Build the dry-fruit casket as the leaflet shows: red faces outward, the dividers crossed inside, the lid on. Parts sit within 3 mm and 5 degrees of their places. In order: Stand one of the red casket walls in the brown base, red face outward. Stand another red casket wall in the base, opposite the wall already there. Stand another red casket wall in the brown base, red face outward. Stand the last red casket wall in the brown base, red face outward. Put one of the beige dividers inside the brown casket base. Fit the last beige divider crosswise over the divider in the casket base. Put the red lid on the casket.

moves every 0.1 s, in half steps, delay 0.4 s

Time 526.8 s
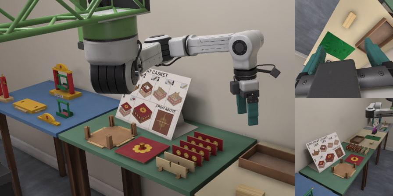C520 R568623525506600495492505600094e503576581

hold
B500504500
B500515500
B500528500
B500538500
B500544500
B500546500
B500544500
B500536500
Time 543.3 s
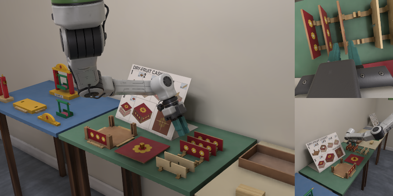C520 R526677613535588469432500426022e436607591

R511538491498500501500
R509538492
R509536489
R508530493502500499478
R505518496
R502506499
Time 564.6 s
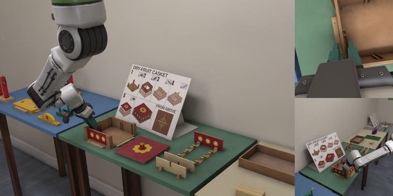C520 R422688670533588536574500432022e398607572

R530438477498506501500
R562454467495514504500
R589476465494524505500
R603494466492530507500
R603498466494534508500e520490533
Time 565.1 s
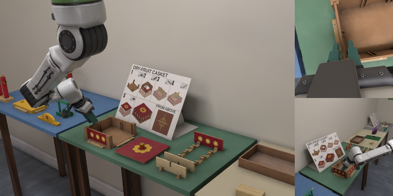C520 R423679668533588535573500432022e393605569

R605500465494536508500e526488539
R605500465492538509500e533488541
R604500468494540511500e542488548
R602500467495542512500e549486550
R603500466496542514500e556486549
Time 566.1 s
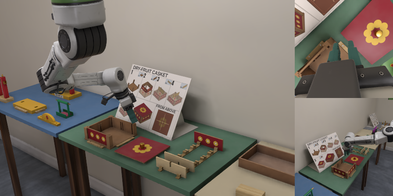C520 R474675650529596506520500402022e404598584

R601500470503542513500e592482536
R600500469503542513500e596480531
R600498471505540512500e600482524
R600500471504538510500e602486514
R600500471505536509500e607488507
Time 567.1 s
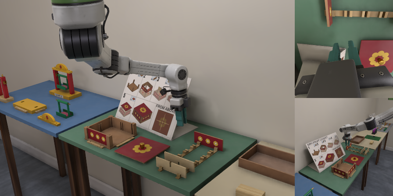C520 R528676635505600497446500416022e452590602

R517516496
hold
R500500500
hold
hold
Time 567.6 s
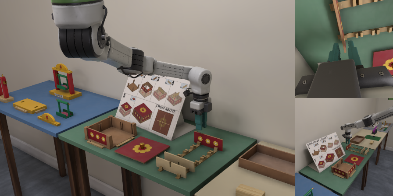C520 R546679630500600500432500426022e476590597

R500522500
R501546502
R500554500
R500546500500500500478
R500528500
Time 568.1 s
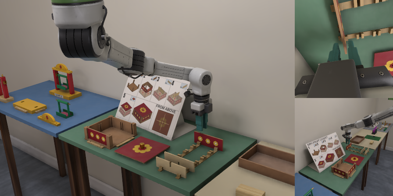C520 R546680630500600500432500426022e477590597

R502512499
hold
hold
hold
hold
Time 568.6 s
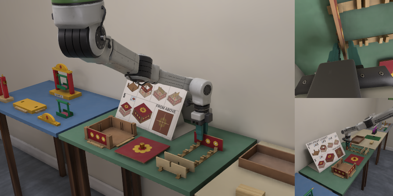C520 R546691630500600500432500426021e483595591

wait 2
R497482500
R497460500
R494434502e459466535
R483420502500498500500
R450424506498486501500
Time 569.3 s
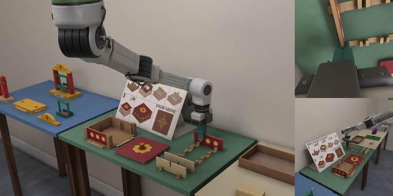C520 R546691630500600500432500426005e483595591

R420440511498472501500
R397464516497458500500
R388484515499450498500e386498515
R387498516500446500500e393500505
R391500515498444501500
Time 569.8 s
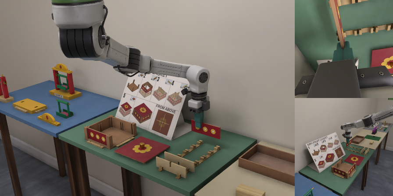C520 R541676631500600501435501424005e470588600

R396500514498442501500
R398500514498442501500
R400500516500442500500
R400498516500442500500e419502477
R398498514500442500500e424500476
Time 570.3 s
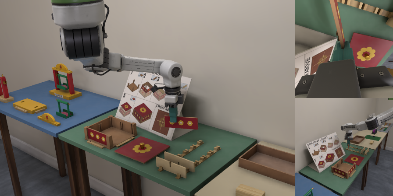C520 R513671635500600500475500403005e441587603

R397498516498442501500e427502471
R393500517498442501500e429504467
R390500516500444500500e429500464
R390502516500450500500
R397506516500458500500
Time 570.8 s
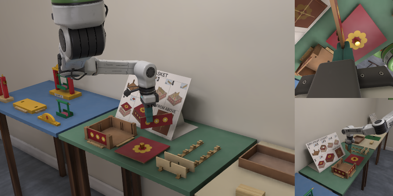C520 R486671638500600500528500404005e418589597

R420514511500472500500
R446520508500486500500
R474514504
R491506502501498502500
hold
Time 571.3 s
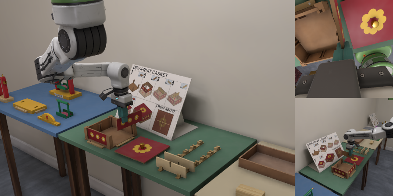C520 R458672643500600500569500428005e401590587

hold
hold
hold
R500502500
R500506500
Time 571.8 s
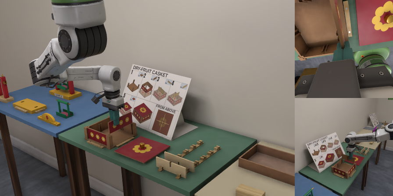C520 R450675644500600500574500433005e398591585

R500508500
R500508500
R502510499
R502510499
R500510500
R500508500
hold
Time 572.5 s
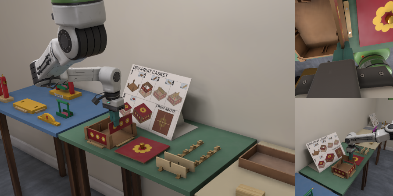C520 R450676644500600500574500433005e399592585

hold
hold
R500516500
R500532500
R499540498
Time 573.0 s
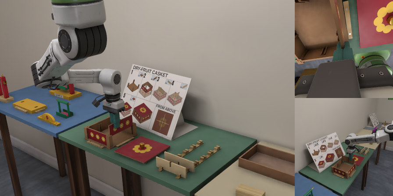C520 R451678644500600500574500433005e399593584

R499540498500500500500
R500536500
R500528500500500500517e511508504
R500516500
hold
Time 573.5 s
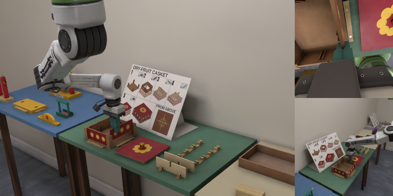C520 R450685644500600500574500433005e401596584

hold
hold
hold
hold
hold
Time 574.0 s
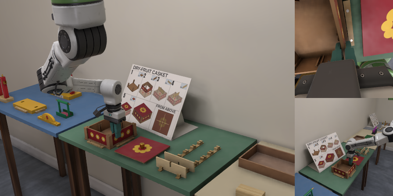C520 R450690644500600500574500433015e404598584

hold
R500482500
R503464497
R506442489498502501500
R517432477497508503500
R536446453495522504500e487470509
R554470431494536508500
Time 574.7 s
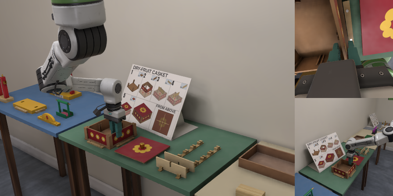C520 R451688644500600500574500433022e403598584

R559488425491544511500
R556494427492546512500
R550498433492546512500
R548500437492546512500
R547500441495548512500e543488531
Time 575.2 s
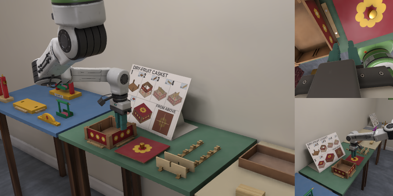C520 R460676633495600497560501420022e400591586

R545498442496548514500
R545498445499546514500
R545500445499546514500
R545498445499546514500
R546498447501546513500
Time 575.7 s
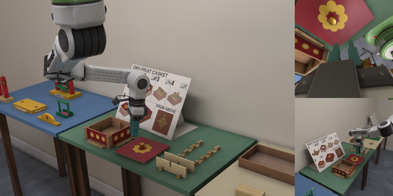C520 R473675616482598497520500402022e408589592

R548498445503546513500
R549498444503546513500
R551498440505546515500e591498516
R554500437506546513500e600500511
R558504436506544510500
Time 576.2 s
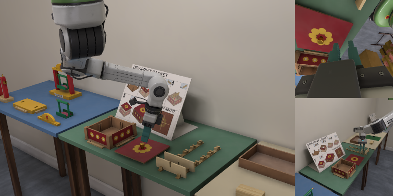C520 R485675601470595507478500403022e424588599

R557512437505538509500
R542522453505526506500
R523528475504514505500
R508520491501506502500
R503508497
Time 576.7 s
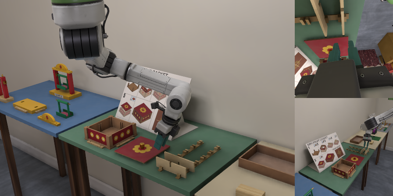C520 R499676585466591525440500420022e448588603

hold
hold
hold
R495512504
R492528507
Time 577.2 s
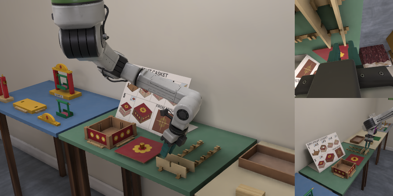C520 R504680580466589531432500426022e459592600

R489538509
R489540509
R489536509
R492528507500500500478
R497516503
R498506501
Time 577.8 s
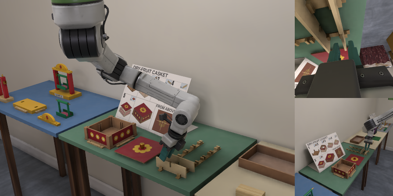C520 R502686582466589530433500426022e458594599

R500502500
hold
hold
hold
hold
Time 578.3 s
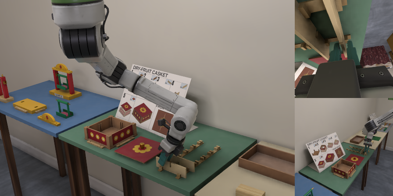C520 R501692583466589530433500426013e457597598

hold
R500482500
R500462500
R497438503
R491424511500500500500e483452526
R473426536
R453440562
